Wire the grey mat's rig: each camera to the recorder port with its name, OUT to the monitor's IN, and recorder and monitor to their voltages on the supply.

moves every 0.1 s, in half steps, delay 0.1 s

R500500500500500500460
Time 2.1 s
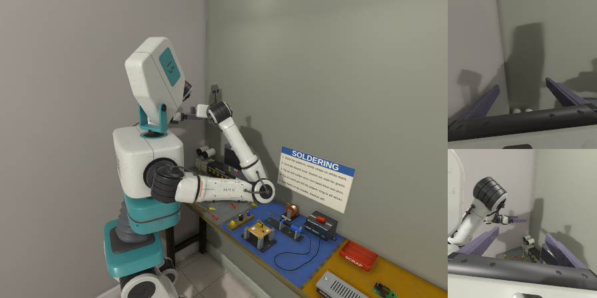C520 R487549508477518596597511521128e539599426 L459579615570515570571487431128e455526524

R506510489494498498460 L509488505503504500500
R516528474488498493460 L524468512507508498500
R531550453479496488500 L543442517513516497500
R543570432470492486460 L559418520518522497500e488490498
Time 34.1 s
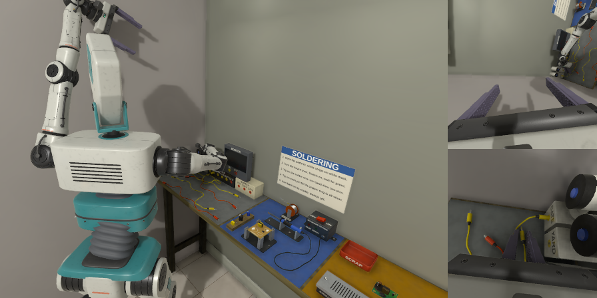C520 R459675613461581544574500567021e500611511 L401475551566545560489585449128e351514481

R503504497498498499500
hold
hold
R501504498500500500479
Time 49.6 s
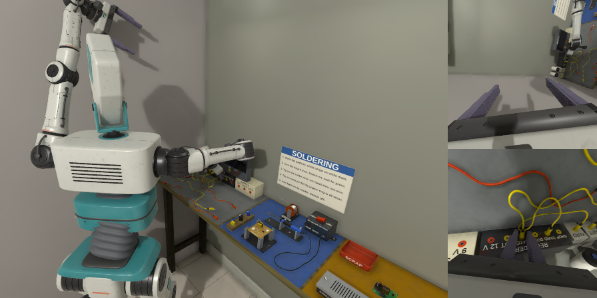C520 R504668582527577558435471570024e530586490 L400475551566545560489585449128e351514481

R486452460497510497500
R482446436491522498500
R478454413488530498500
R478470394486534499500
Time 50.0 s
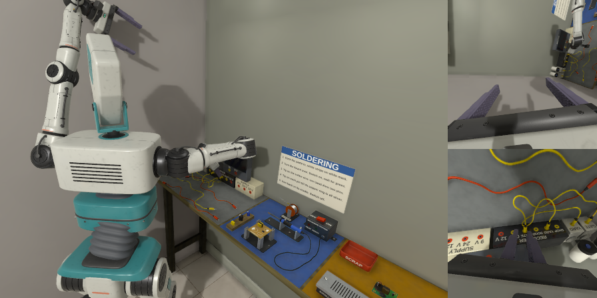C520 R501657571534579551443474578024e531583488 L400475551566545560489585449128e351514481

R477486386483534499500e491486511
R478496381483536499500e490488515
R479506380484538500500e490498515
R479514380485538503500e491506514
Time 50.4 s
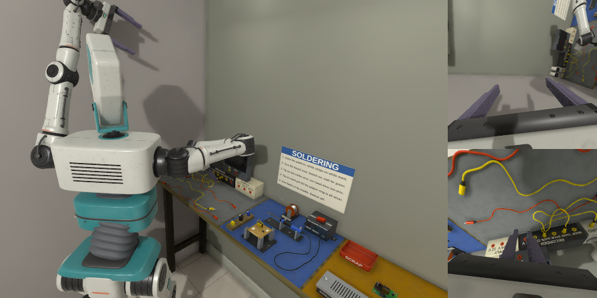C520 R496654546545583532465483592024e530580489 L400475551566545560489585449128e351514481

R480522378483538505500
R482528380483538505500
R484536389483536505500
R488542400486534504500
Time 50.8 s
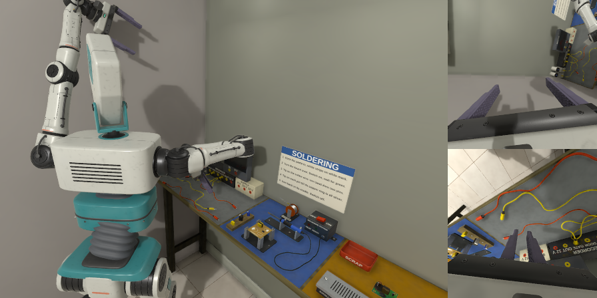C520 R492659520548587510492493599024e529583491 L400475551566545560489585449128e351514481

R495540424489526504500
R501532452493514505500
R503522477497506503500
R505514491
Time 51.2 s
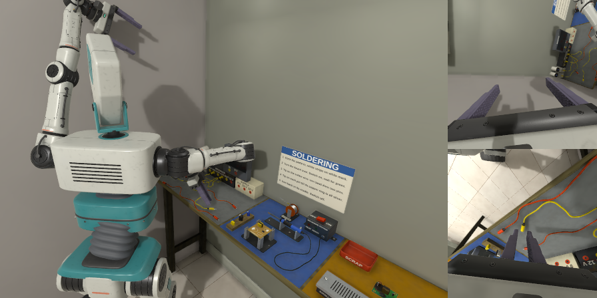C520 R492667506546589497508499600024e530588489 L400475551566545560489585449128e351514481

R503508497
hold
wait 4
R500500503
hold
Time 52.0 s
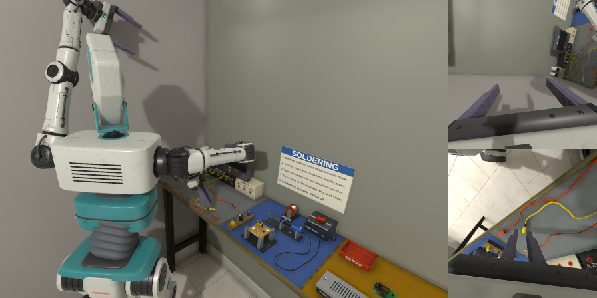C520 R492668505546589496508500600024e531589488 L400475551566545560489585449128e351514481

hold
hold
R507512503
R514524509
R512530507
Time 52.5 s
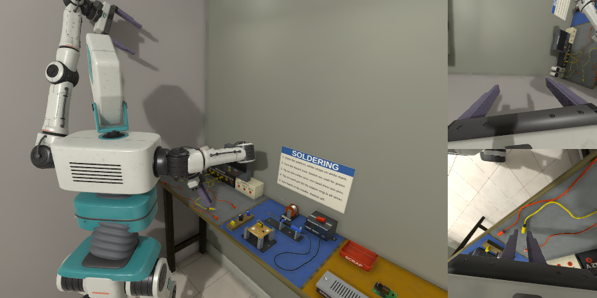C520 R493669506546589497508500600024e531589488 L400475551566545560489585449128e351514481

R506530505e496504505
R502524501
R500514500500500500476
hold
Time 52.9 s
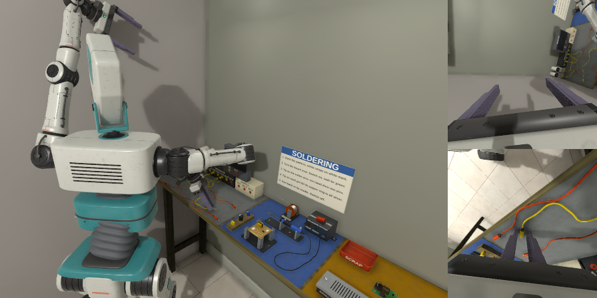C520 R495676507546589496508500600024e531590488 L400475551566545560489585449128e351514481

hold
hold
hold
hold
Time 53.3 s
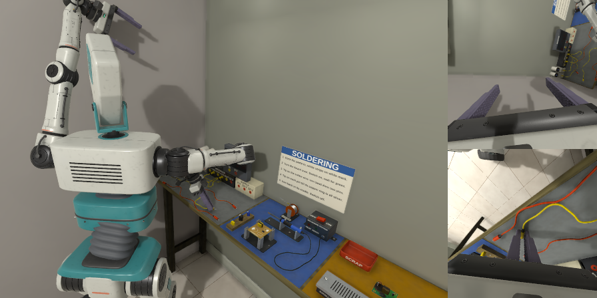C520 R494676507547588496508500600010e531590489 L400475551566545560489585449128e351514481

R502502501
R502486510502498501500
R505466522503494500500
R509452549506480499500
R514448578510466500500
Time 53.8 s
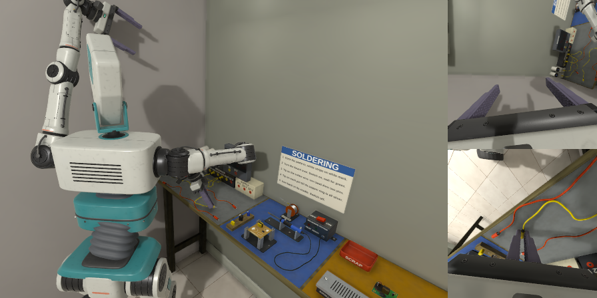C520 R495672509546589498506499600010e531589488 L401475551566545560489585449128e351514481

R518458602513460500500
R520470614514456501500
R521482620516454503500
R522492621515456504500e510490478
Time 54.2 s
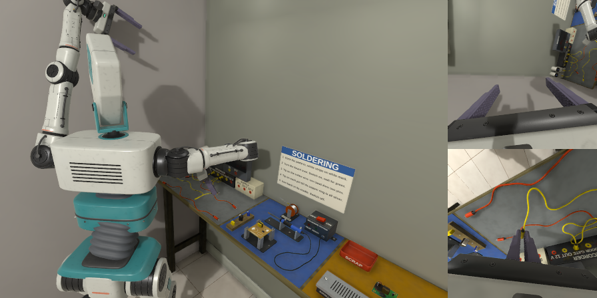C520 R498663530543588518478491597010e534584484 L400475551566545560489585449128e351514481

R522504619513456506500e510494482
R522512616515456507500e510502482
R522520603513460506500
R521524585511466506500
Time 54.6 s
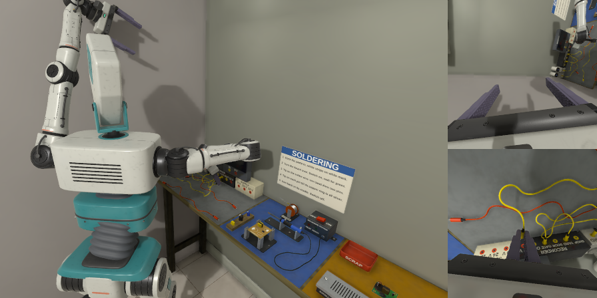C520 R503663556530587540448480583010e536583480 L400475551566545560489585449128e351514481

R517520558506478505500
R512516533503490503500
R506510518502496501500
R505506509
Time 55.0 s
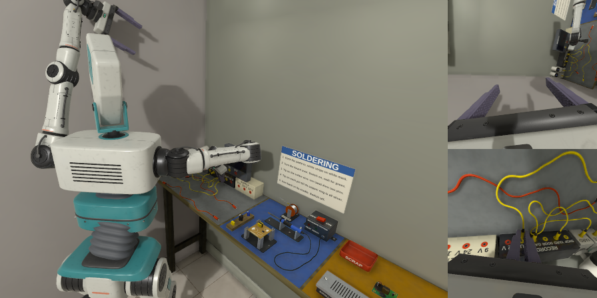C520 R507667570520585548435475572010e536585480 L401475551566545560489585449128e351514481

hold
R502502501
hold
hold
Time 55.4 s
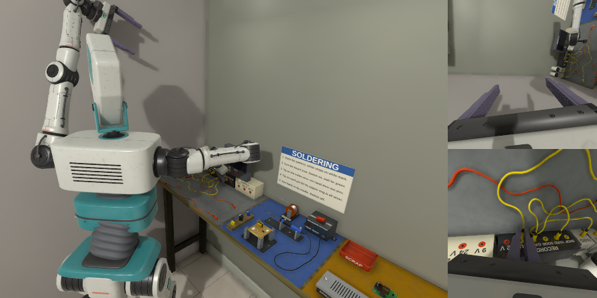C520 R508668571519585549435474571010e535585481 L400475551566545560489585449128e351514481

R502500501
R505500504
R508500506
R509500508
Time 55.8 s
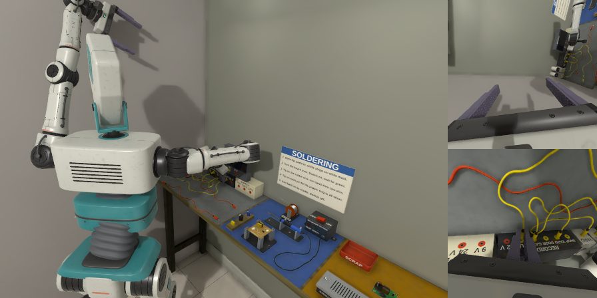C520 R509668572519585548435474571010e535585481 L400475551566545560489585449128e351514481

R512500510
R517500514
R522500518
R525498523
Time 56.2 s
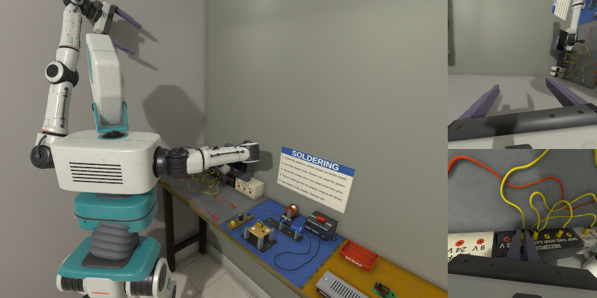C520 R511668574518586548435474571010e535585481 L400475551566545560489585449128e351514481

R531500528
R534500531
R536500532
R536500529 L510504510
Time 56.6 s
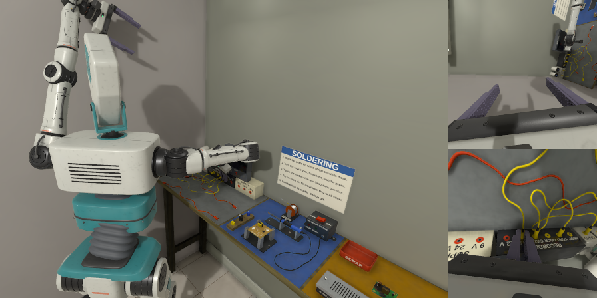C520 R511668575516587546434475571010e535585482 L399474549566544560489586449128e351514481

R519500515
R503500500
R500498497
R498498499 L498500499
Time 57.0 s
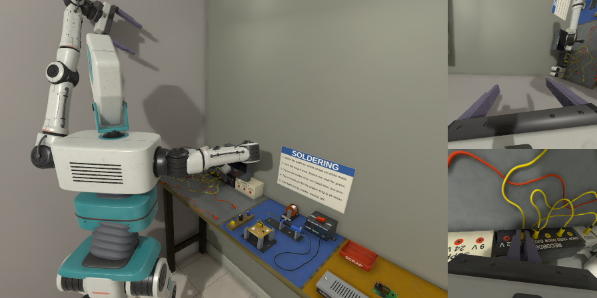C520 R511669575518586548435474571010e535586481 L401475551566545560489585449128e351514481

hold
hold
R498498499500500500514
hold
hold
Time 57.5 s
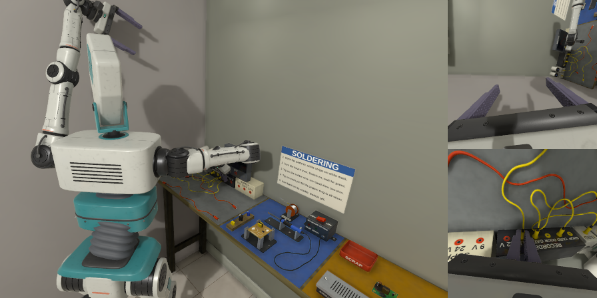C520 R511669575519586548435474571010e535586481 L401475551566545560489585449128e351514481

hold
R498496499
R495480493
R483458486501494498500
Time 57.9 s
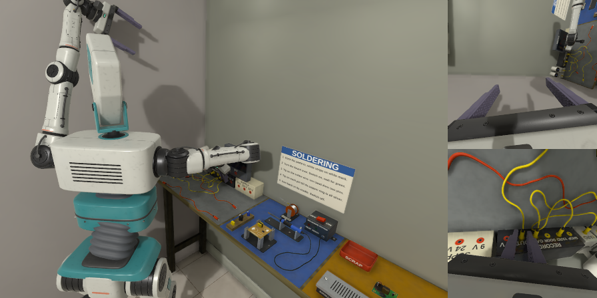C520 R511668574519586548435474571024e535585481 L400475551566545560489585449128e351514481

R455446482498474496500e508478484
R426444481495454493500e504476488
R402458484496444492500e497482503
R388476489498440490500
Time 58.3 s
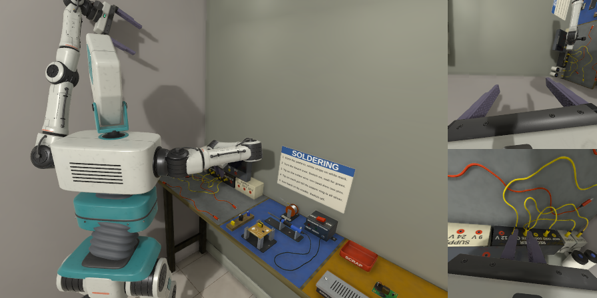C520 R501657571512586550422477558024e537582478 L400475551566545560489585449128e351514481

R381490494498438490500
R380496498499438492500
R380504498500438490500
R380508498502438491500e467490553
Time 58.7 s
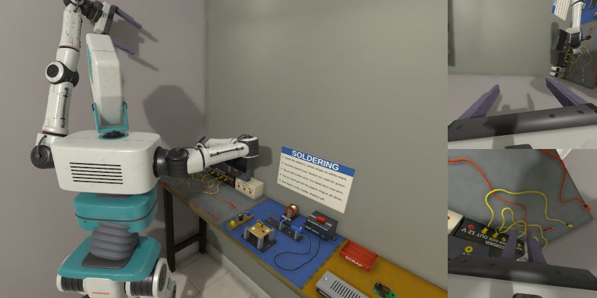C520 R476654569494586551403484516024e533580484 L400475551566545560489585449128e351514481

R380514498502438491500
R382516499503440493500
R382522499505440494500
R385526499508438494500
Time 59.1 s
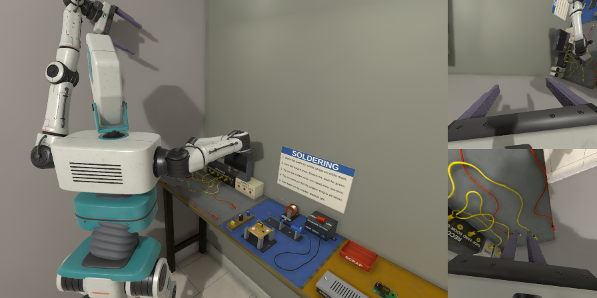C520 R450657568478586546405492470024e525579497 L400475551566545560489585449128e351514481

R389530503508440494500e443508554
R398534502507444495500e440510552
R422534504505458497500
R448530504504474498500
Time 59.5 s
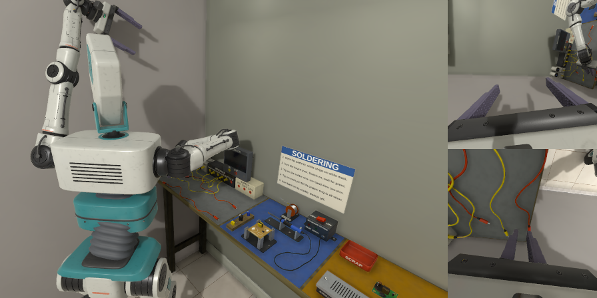C520 R425663568463586536428498431024e512581509 L400475551566545560489585449128e351514481

R472520503503486500500
R487510503
R497504503
hold
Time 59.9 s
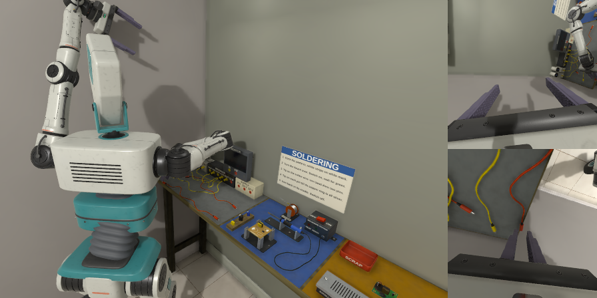C520 R418668569459585533437500422024e506584513 L400475551566545560489585449128e351514481

hold
R499512507
R500524513500498500500
R500532510
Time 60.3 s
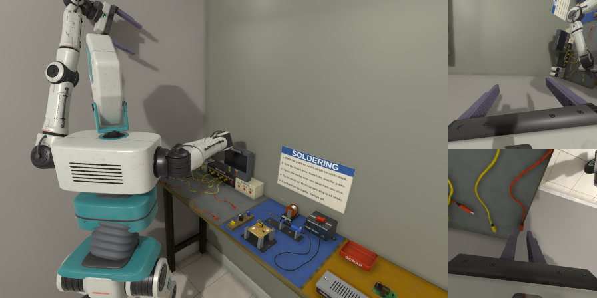C520 R417669570459585533437500422024e506584513 L400475551566545560489585449128e351514481

R501530506
R500522503
R500514500500500500476
hold
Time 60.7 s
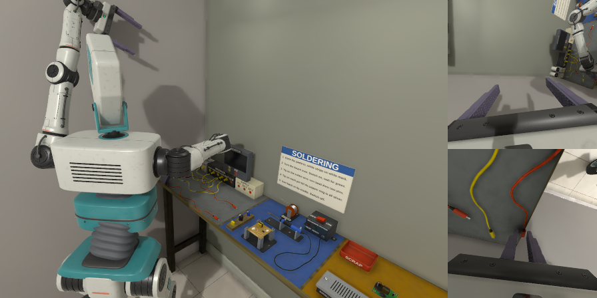C520 R417675571459585533438500422024e504588514 L400475551566545560489585449128e351514481

hold
hold
hold
hold
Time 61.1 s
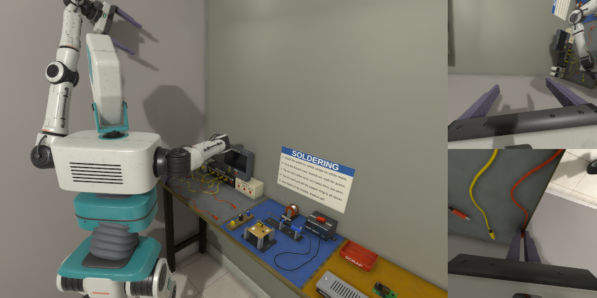C520 R418676572459585533438500422010e504588514 L400475551566545560489585449128e351514481

R501500498
R510482498500504500500
R525462497499512502500
R555444493497530503500
R587442485496548505500
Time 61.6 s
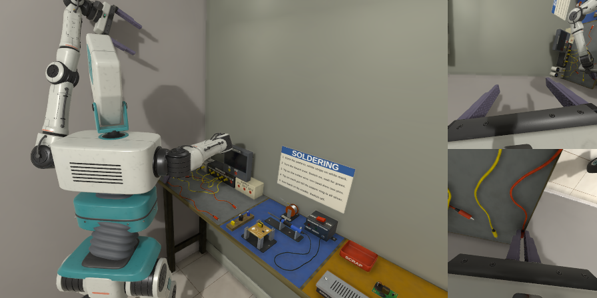C520 R420672571460585534435500424010e507586512 L400475551566545560489585449128e351514481

R608448482495558506500e570472443
R616460481494562508500e567480436
R620472482495564509500e561492434
R622480483497564507500
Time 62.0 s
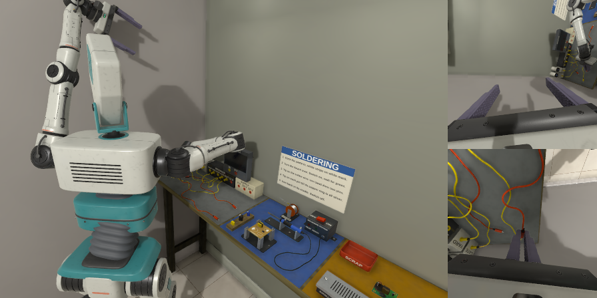C520 R439661568471585544413495452010e522581500 L401475551566545560489585449128e351514481

R624488484498564506500
R625496486499564507500
R625506489501562508500
R626514491501562508500
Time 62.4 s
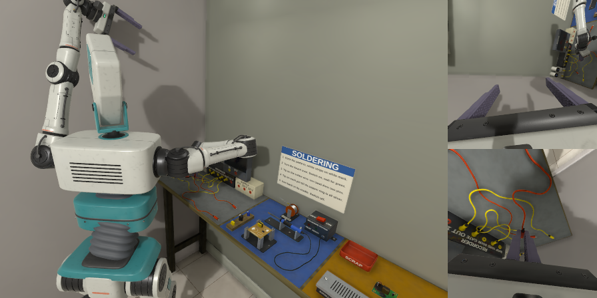C520 R469657564492584553401488504010e533582485 L400475551566545560489585449128e351514481

R624520493502564507500e518508458
R622526493502562507500e512506469
R614530500503558505500
R602534501503554505500
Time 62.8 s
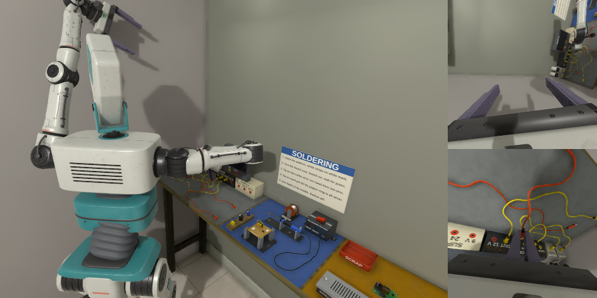C520 R497661563512584554415481549010e538584475 L400475551566545560489585449128e351514481

R577528503503538503500
R547518505503520500500
R525510505502510501500
R513504506
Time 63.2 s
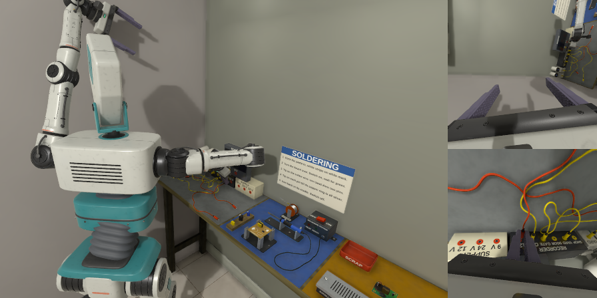C520 R514667564525583550433478571010e539586473 L401475551566545560489585449128e351514481

R506502502500500500500
hold
hold
hold
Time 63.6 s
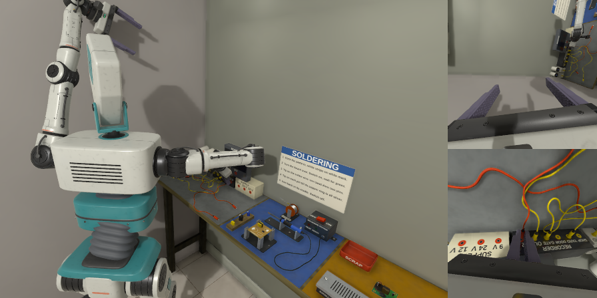C520 R516668564526583549434477572010e539587473 L400475551566545560489585449128e351514481

R503500503
R506500505
R506500508
R506498508
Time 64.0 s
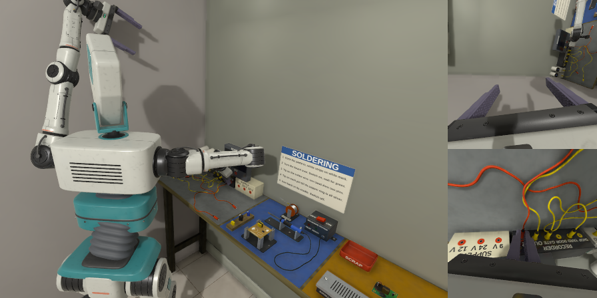C520 R517668565526583549434478572010e539587473 L400475551566545560489585449128e351514481

R508498509
R511498512
R519498515
R526498521 L502500501
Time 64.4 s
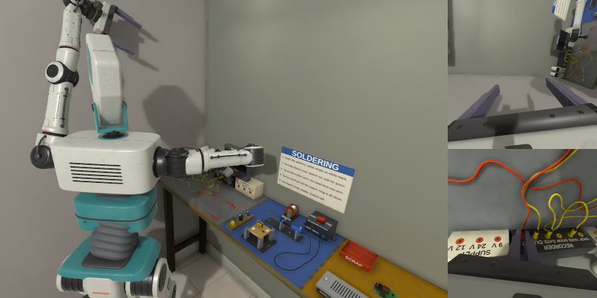C520 R518668566525584549434478572010e539587473 L400475551566545560489585449128e351514481

R531498528
R531498528
R533498529
R533498527
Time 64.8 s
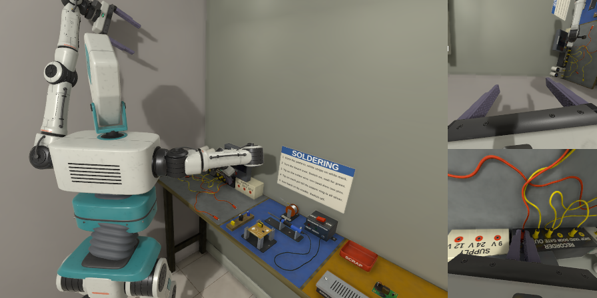C520 R519668567523585547434478572010e538586474 L400475550566544560489586449128e351514481

R517498514
R503498500
R500498497
R498498499
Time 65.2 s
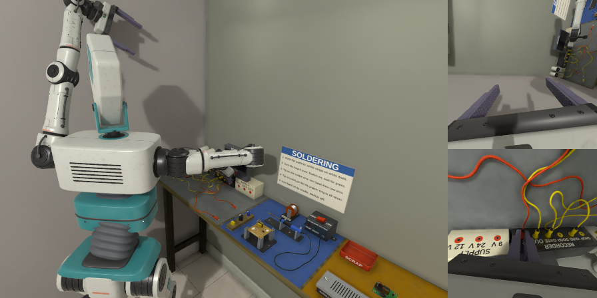C520 R519668567525583549434478572010e539587473 L401475551566545560489585449128e351514481

hold
hold
R498498499500500500514
hold
hold
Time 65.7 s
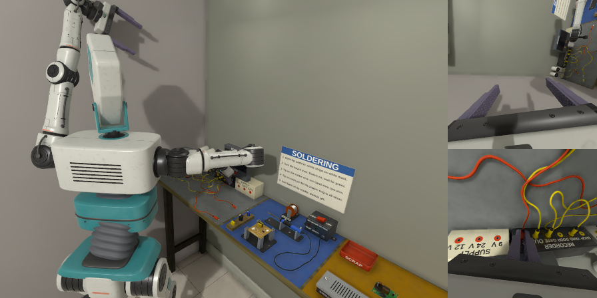C520 R519668567526583549434477572010e539587473 L401475551566545560489585449128e351514481

hold
R500496497
R498480490500502500500
R494460479498508499500
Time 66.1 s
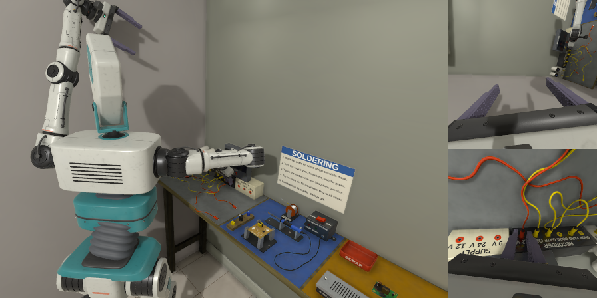C520 R518667566526583549435478572024e539587473 L401475551566545560489585449128e351514481

R492450468497528497500e497482510
R493450461494548498500
R496460451491558498500
R502472440491562498500
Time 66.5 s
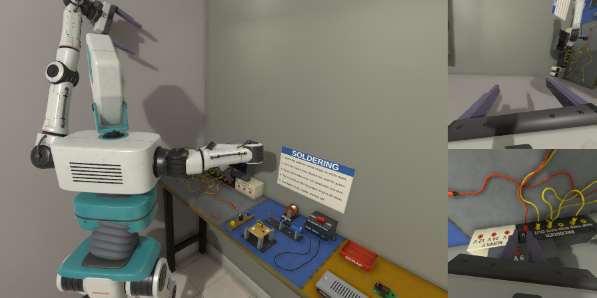C520 R517657559538584539454480587024e538584475 L400475551566545560489585449128e351514481

R505484434491564498500
R506494433490564500500
R507504431492562501500
R510508431492562501500
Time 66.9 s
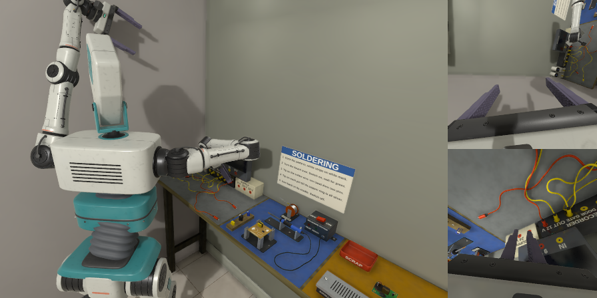C520 R518654544550586512500487599024e535582482 L400475551566545560489585449128e351514481

R510514431490564502500e495500509
R507518434492562504500
R509522438493562505500
R511526436495562506500
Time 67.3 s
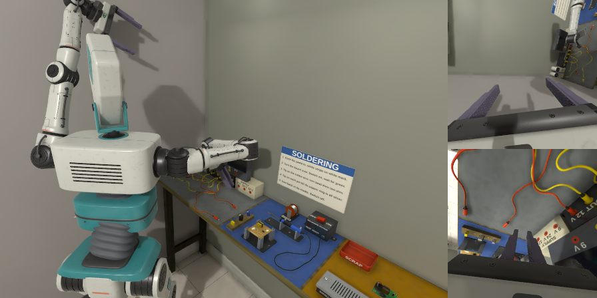C520 R520657529547586483545493589024e534583484 L400475551566545560489585449128e351514481

R511532439495560506500
R510536446495556506500
R509534461498544506500
R507528472499530504500
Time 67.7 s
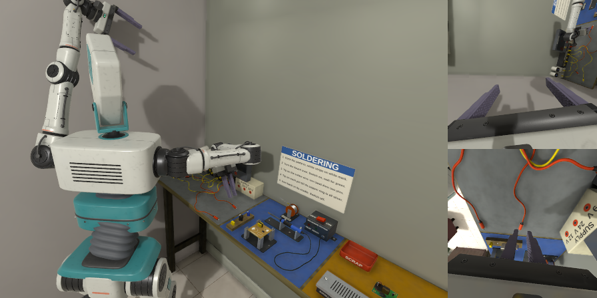C520 R523664517531587462579499561024e536586479 L401475551566545560489585449128e351514481

R507520482499514502500
R504512488
R503506497500500500500
R500502500
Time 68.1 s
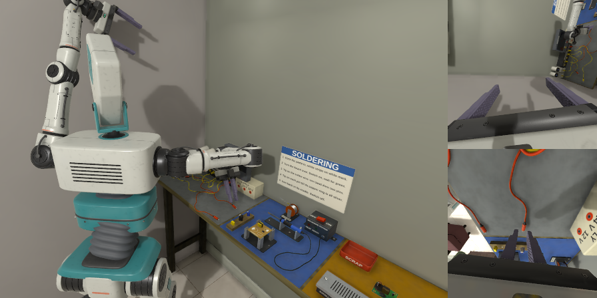C520 R524668513526587458585500553024e537588476 L401475551566545560489585449128e351514481

hold
hold
R503512500500502500500
R504526501
R504532501501502498500
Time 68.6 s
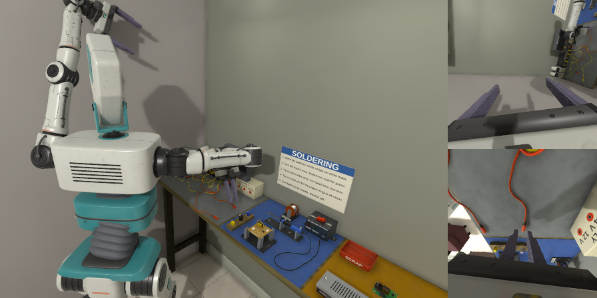C520 R524669514525587458585500552024e537588477 L400475551566545560489585449128e351514481

R503530500503502500500
R501522498
R500514500500500500476
hold
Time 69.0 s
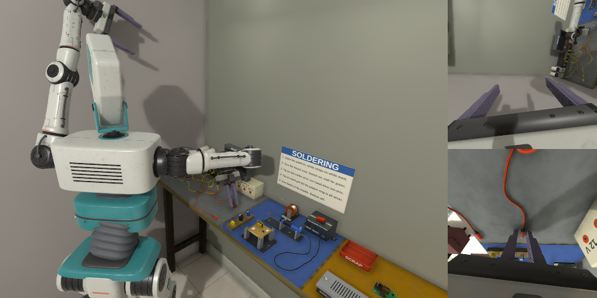C520 R525675513525588459586500551024e537590477 L401475551566545560489585449128e351514481

R500504500
hold
hold
hold
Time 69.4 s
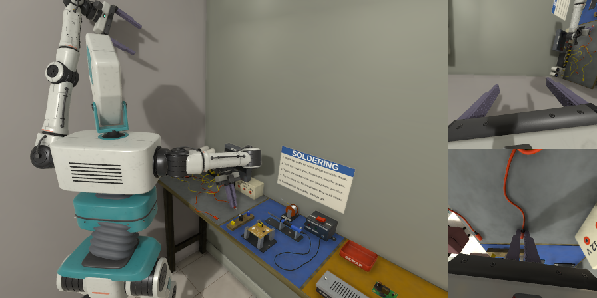C520 R524676513525587459586499551010e537590478 L400475551566544560489585449128e351514481

R503500503
R504486508501494498500
R502468517501484498500
R497462526501466498500e498482506
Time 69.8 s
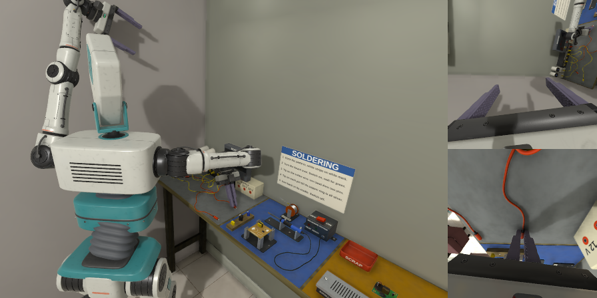C520 R524675514526587459585499553010e537590478 L401475551566545560489585449128e351514481

R495466532503450497500e497482510
R497472536504442495500
R496476540504438495500
R496480543504436498500
